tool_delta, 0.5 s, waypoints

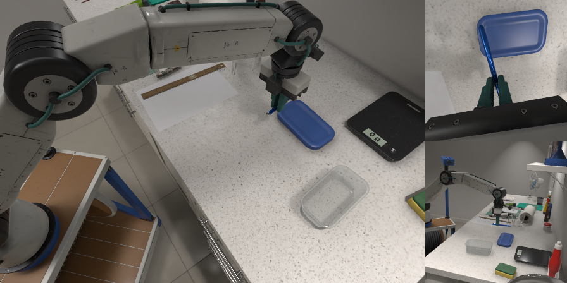R 142 523 460, 0 100 0, 65 0 -76, 10. Camera 626, -5 83 55, 100 7 0

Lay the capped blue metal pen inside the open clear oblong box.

R423682488500500503490
